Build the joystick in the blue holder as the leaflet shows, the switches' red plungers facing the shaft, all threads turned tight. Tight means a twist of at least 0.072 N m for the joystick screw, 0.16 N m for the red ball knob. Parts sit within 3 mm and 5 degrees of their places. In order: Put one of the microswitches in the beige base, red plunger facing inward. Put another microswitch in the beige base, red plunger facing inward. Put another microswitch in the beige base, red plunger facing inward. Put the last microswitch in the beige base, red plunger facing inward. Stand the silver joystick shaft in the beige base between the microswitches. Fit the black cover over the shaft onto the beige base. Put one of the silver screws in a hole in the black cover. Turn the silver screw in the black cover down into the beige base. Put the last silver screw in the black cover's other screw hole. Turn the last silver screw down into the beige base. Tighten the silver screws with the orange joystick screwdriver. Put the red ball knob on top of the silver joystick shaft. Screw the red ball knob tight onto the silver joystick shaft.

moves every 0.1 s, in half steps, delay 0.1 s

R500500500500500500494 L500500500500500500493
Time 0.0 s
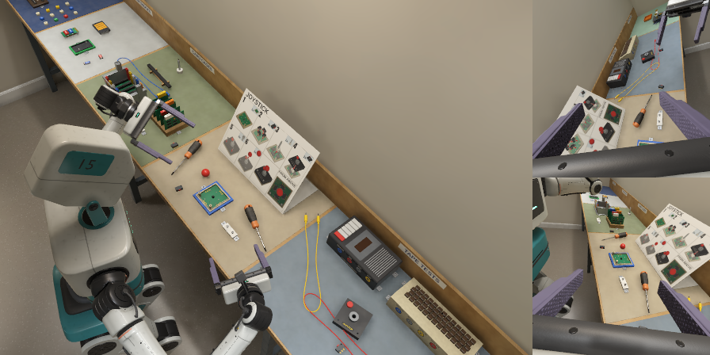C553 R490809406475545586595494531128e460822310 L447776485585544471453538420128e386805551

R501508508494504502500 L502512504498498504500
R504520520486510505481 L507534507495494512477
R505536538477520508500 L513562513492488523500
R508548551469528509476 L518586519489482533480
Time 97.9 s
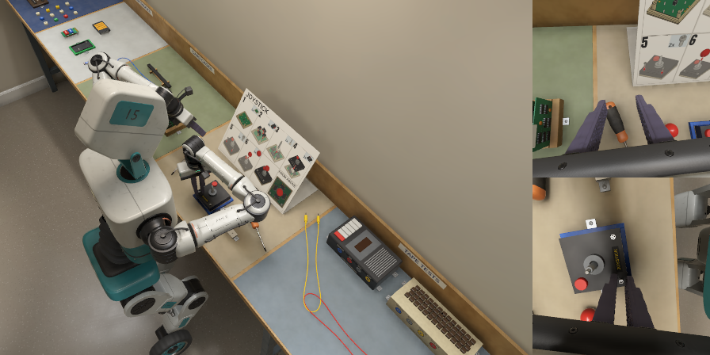C553 R453862499500600500413500450013e507808449 L449841560540588524567490427049e361785586

R500500500500488500500
hold
hold
R500500500500546500500
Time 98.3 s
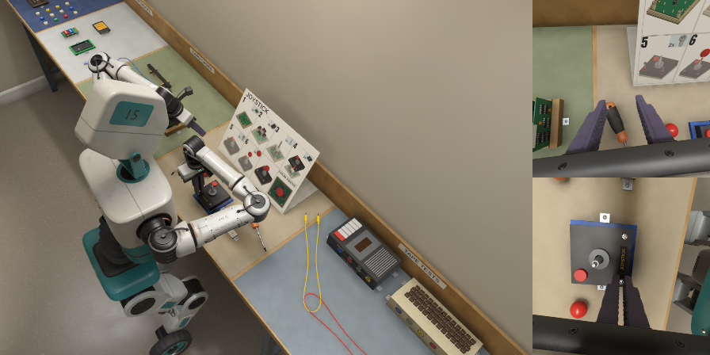C553 R453862499500600500418500443007e507808449 L449841560540588524567490427049e361785586

R500500500500592500500
R500500500500608500500
R500500500500608500500
R500500500500608500500
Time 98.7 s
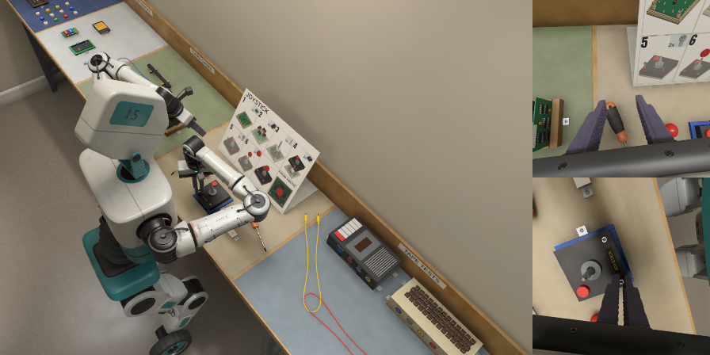C553 R453862499500600500400500493007e507807448 L449841560540588524567490427049e361785586

R500500500500608500500
R500500500500608500500
R500500500500608500500
R500500500500608502500
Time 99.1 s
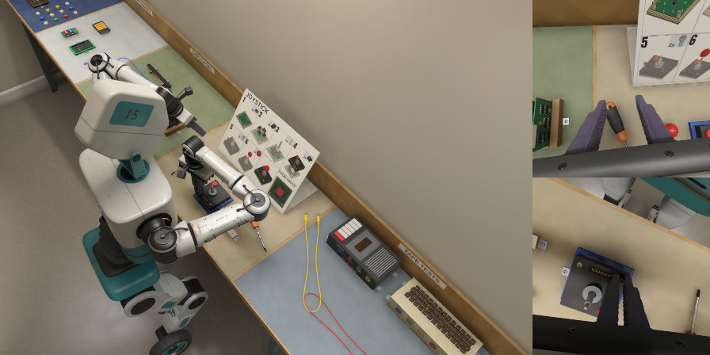C553 R453862499501600500426500568007e507806448 L449841560540588524567490427049e361785586

R500500500500608502500
R500500500500608500500
R500500500500608500500
R500500500500608500500
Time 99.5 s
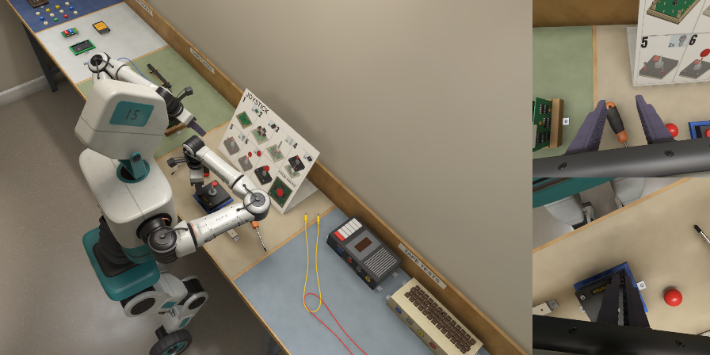C553 R453862499500600500509500600007e507804448 L449841560540588524567490427049e361785586

R500500500500608500500
R500502500500608500500
R500502500500608500500
R500502500500608500500
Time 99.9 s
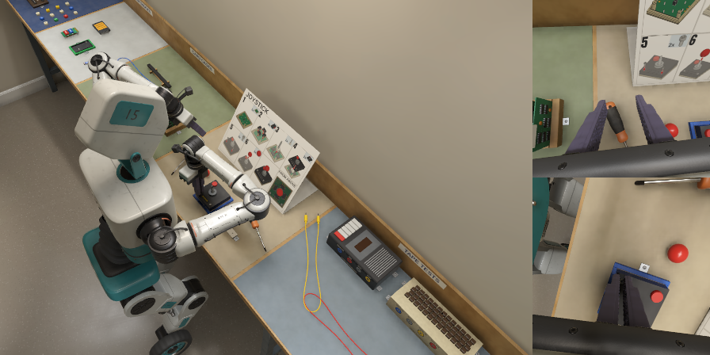C553 R453862499500600500578500562007e507803448 L449841560540588524567490427049e361785586

R500502500500608500500
R500502500500608500500
R500502500500608500500
R500502500500608500500
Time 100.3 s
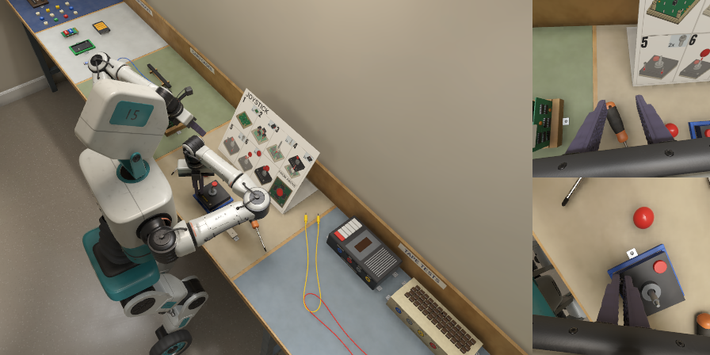C553 R453862499500600500600500496007e507802448 L449841560540588524567490427049e361785586

R500502500500608500500e502484496
R500502500500608502500
R500502500500608500500
R500502500500608500500
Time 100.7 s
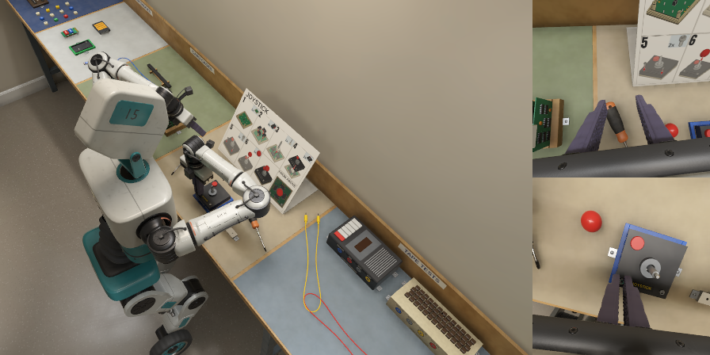C553 R453862499500600500566500425007e507799447 L449841560540588525567490427049e361785587

R500502500500608500500
R500502500500608502500
R500502500500600502510
R500502500500568500507
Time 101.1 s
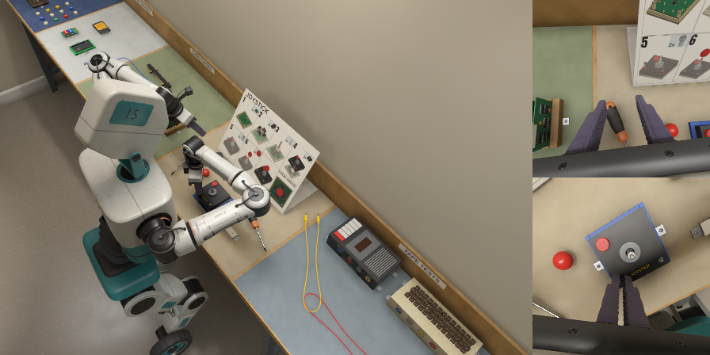C553 R453862499499600501481500402007e507796446 L449841560540588524567490427049e361785587

R500502500498532500500
R500500500500510500500
R500500500500496500500
R500500500500456500500
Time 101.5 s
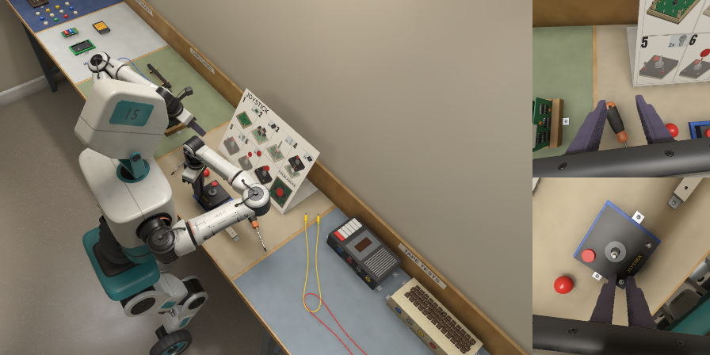C553 R453863499499600500459500409014e507795447 L449841560540588524567490427049e361785587

R500500500500414500500
R500498500500394500500
R500498500500392500500
R500500500502392500500
